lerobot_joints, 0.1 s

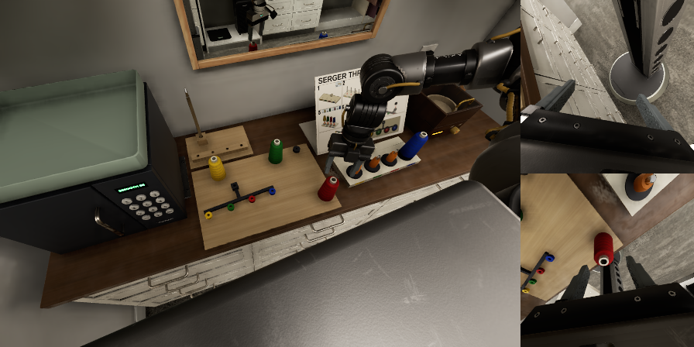R joints 94 63 -115 119 -71 1 -5, 369 -394 1061, -15 9 -98, -52 -86 0, 66. L joints -32 38 -7 124 -73 -20 134, 123 202 909, -9 -66 -75, -57 65 -51, 110. Torso joints 940. Base. Head -22 57. Camera 115 -26 1622, 50 -20 -84, -37 -93 0
{"right_j1.pos": 94.0, "right_j2.pos": 63.0, "right_j3.pos": -115.2, "right_j4.pos": 119.1, "right_j5.pos": -70.9, "right_j6.pos": 1.3, "right_j7.pos": -4.6, "right_grip.pos": 60, "left_j1.pos": -31.6, "left_j2.pos": 38.1, "left_j3.pos": -6.8, "left_j4.pos": 124.2, "left_j5.pos": -72.5, "left_j6.pos": -20.2, "left_j7.pos": 133.7, "left_grip.pos": 100, "t1.pos": 939.6, "forward.pos": 0.0, "left.pos": 0.0, "turn_left.pos": 0.0, "pan.pos": -22.0, "tilt.pos": 57.1}

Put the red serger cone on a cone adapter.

{"right_j1.pos": 91.0, "right_j2.pos": 61.3, "right_j3.pos": -115.4, "right_j4.pos": 118.8, "right_j5.pos": -68.6, "right_j6.pos": -1.1, "right_j7.pos": -3.5, "right_grip.pos": 60, "left_j1.pos": -31.5, "left_j2.pos": 38.1, "left_j3.pos": -6.8, "left_j4.pos": 124.1, "left_j5.pos": -72.6, "left_j6.pos": -20.1, "left_j7.pos": 133.7, "left_grip.pos": 100, "t1.pos": 939.6, "forward.pos": 0.0, "left.pos": 0.0, "turn_left.pos": 0.0, "pan.pos": -21.8, "tilt.pos": 57.1}
